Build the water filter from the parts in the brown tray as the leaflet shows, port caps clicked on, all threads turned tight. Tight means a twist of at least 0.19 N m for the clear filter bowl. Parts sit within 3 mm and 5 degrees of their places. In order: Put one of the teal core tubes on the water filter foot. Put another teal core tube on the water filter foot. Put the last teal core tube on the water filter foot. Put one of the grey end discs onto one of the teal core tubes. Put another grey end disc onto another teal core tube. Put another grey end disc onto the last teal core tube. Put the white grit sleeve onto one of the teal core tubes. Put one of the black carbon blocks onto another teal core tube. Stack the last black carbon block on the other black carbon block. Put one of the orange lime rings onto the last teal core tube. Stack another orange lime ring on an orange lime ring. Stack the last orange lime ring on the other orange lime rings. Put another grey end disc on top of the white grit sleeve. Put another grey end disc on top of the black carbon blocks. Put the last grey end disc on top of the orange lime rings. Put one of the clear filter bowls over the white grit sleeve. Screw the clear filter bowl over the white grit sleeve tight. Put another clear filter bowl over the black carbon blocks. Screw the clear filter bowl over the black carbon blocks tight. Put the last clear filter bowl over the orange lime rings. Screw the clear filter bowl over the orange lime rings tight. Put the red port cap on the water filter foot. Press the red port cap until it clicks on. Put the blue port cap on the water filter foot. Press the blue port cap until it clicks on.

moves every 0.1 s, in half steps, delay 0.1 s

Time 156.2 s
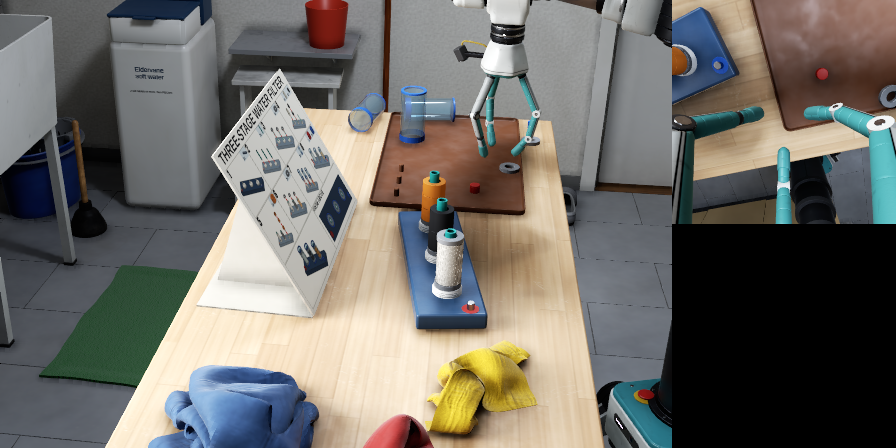C527 R576672668499600499578501562053t500468700i528516699m471516700e591609755

R553520642501480498500
R552524639501480498500
R551530636501480498500
R549546627503482499500
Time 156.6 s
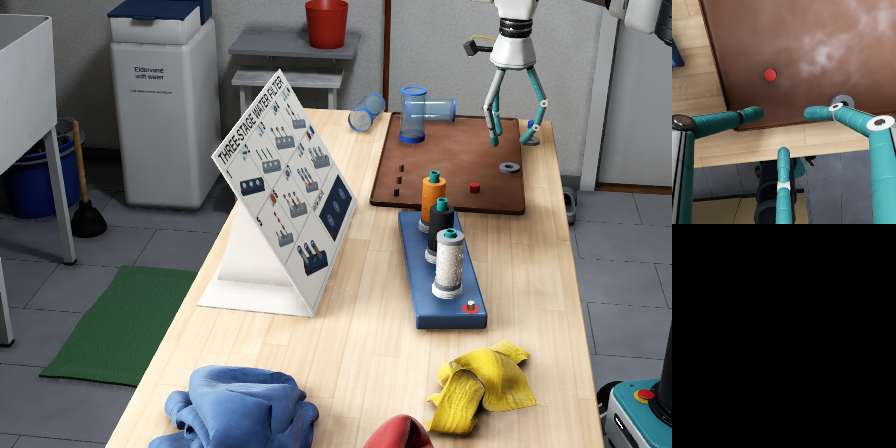C527 R584676690500600499571501570053t500468700i528516699m471516700e611613774

R543560612502486501500
R534570584
R522572557
R513560528
